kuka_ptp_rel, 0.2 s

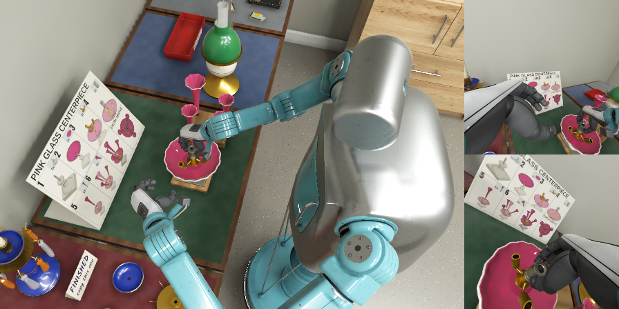R joints 24 21 -36 113 -4 -101 64, 462 -189 151, 2 2 -100, 87 -49 1, 25, tips 15 25 124, 24 65 126, 6 65 126. L joints 56 41 -48 104 81 -53 46, 496 61 347, -23 -73 -65, -96 29 0, 40, tips 15 -19 125, 24 -74 126, 6 -75 125. Torso joints 407. Base. Camera 307 537 1308, 2 -53 -85, -100 -9 4

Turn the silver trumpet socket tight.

R: PTP_REL {A1 -0.21, A2 8.75, A3 0.44, A4 2.23, A5 14.58, A6 13.50, A7 -15.03}
R: GRIP(29.1)
R: SET_thumb({thumb_x 0.0, thumb_y -1.0, thumb_z 0.0})
R: SET_index({index_x 0.1, index_y 1.1, index_z 0.1})
R: SET_middle({middle_x -0.1, middle_y 2.3, middle_z 0.6})
L: PTP_REL {A1 -0.02, A2 0.08, A3 0.04, A4 0.10, A5 0.03, A6 0.00, A7 0.02}
L: GRIP(40.2)
